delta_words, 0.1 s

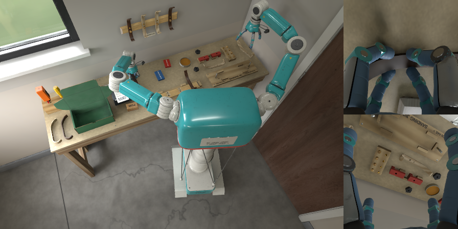R 498 1038 1127, 0 100 0, -100 0 -7, 126, tips 0 -73 123, 72 0 123, 0 72 123, -72 0 123. L -264 1350 1060, 0 100 -1, 94 0 -34, 25, tips 0 19 121, 20 0 121, 0 -20 121, -20 0 122. Base. Camera 1363, 1 88 48, 100 -1 0

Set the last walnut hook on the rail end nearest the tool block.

R right 0t500500500i500500500m500500500r500500500 L right 1 up 21 near 4 tipaway 0 close 15t500477485i465500475m500534475r535500474 B500500500
